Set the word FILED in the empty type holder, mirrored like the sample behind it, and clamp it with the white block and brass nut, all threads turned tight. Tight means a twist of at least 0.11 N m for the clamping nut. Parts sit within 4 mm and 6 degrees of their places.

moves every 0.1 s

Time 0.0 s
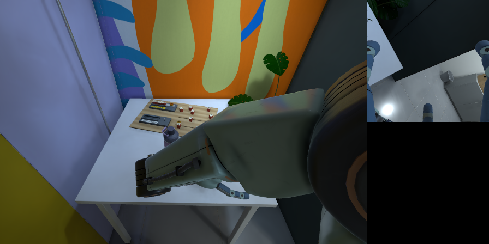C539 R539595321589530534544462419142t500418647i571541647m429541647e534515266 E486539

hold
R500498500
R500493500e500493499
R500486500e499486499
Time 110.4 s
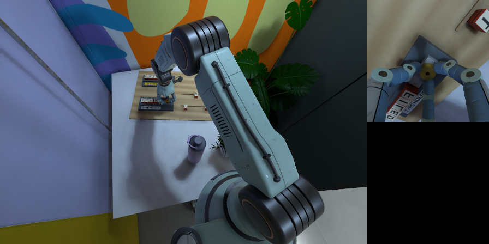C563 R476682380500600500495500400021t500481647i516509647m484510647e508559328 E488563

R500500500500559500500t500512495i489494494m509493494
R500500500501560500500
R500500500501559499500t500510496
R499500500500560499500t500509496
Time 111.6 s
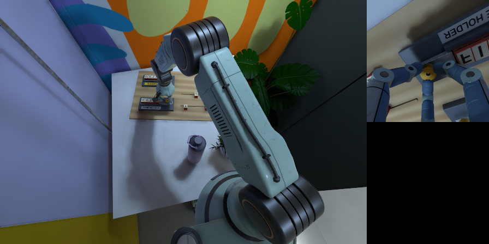C563 R476683379500600500450500586019t500483647i515508646m485509645e508559328 E488563

R500500501501560500500
R500500501501560500500m507494497
R500500501501559500500
R501500500500559499500
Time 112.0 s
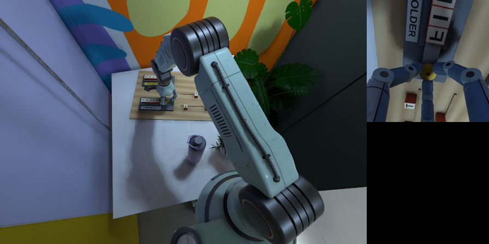C563 R476683380500600500546500589019t500483647i515508646m484509646e508559328 E488563

R501500500500560499500
R501500500501560499500
R501500500501560500500
R501500500500559500500
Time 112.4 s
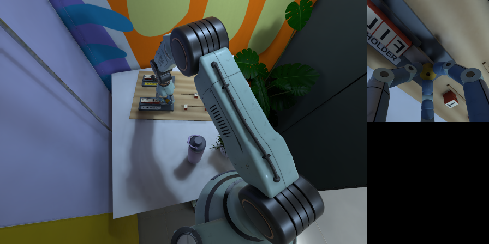C563 R476683380500600500598500519019t500483647i515508646m484508646e508559328 E488563

R501500500500559499500
R501500500500560499500
R501500499501556499500
R501500499501535500500
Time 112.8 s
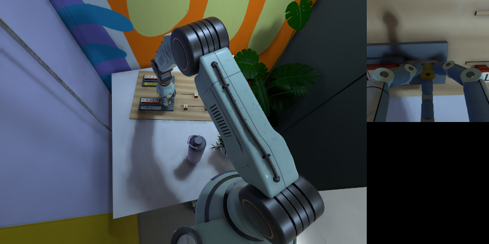C563 R476683380500600500583500445019t500483647i515508646m484508646e508559328 E488563

R500500499500512500500
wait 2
R500500499500500500500t500508497i493496497m506495497
Rt500503499i498499499m502498499
Rt500499500i501500500m499501500
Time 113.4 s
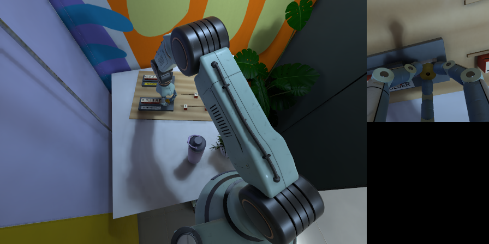C563 R476683380500600500570500429020t500482647i516509646m484508646e508559328 E488563

R500499500t500497500i502502500m497502500
Rt500495500i504503500m495503500
R500500500t500494499i505504500m495503500
Ri504502500m497502500
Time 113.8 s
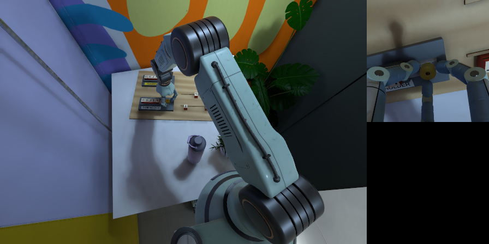C563 R476683380500600500570500429031t500476646i520512646m479511646e508559328 E488563

Rt500498500
hold
hold
R500499500500496500500
R500499500500475500500m500501501
